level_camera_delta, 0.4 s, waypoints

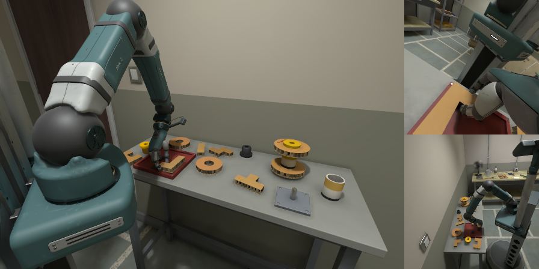R -160 401 655, 18 98 -10, -45 -1 -89, 18, tips 15 23 124, 15 68 125, 6 44 68. Base. Camera 439, 0 38 92, 100 1 0

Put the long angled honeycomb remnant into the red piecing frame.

R500495500500500500485t501506499i501494499m500500500 B500500500
